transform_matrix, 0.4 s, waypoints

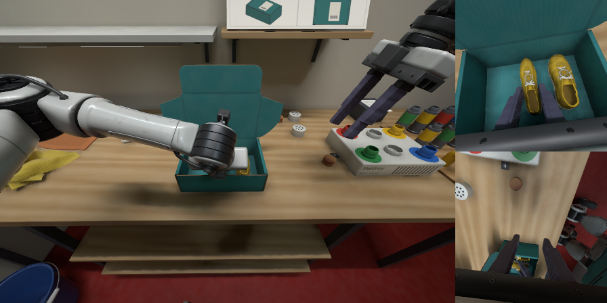R 511 -219 1001, -4 31 -95, -99 -15 0, 50. L 488 80 835, 57 8 -82, 14 -99 -1, 34. Base. Head 8 42. Camera 153 11 1209, 74 10 -67, 14 -99 0
right matrix: 0.139 -0.989 -0.043 0.511 -0.940 -0.146 0.307 -0.219 -0.310 -0.002 -0.951 1.001; gripper: 0.050
left matrix: 0.811 0.139 0.568 0.488 0.111 -0.990 0.084 0.080 0.574 -0.005 -0.819 0.835; gripper: 0.034
base: 0.000 0.000 0.000
head: 0.140 0.732

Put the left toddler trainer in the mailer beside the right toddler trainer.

right matrix: 0.146 -0.988 -0.045 0.512 -0.939 -0.153 0.307 -0.218 -0.311 -0.002 -0.951 1.001
left matrix: 0.813 0.141 0.565 0.488 0.113 -0.990 0.084 0.080 0.571 -0.005 -0.821 0.828; gripper: 0.031
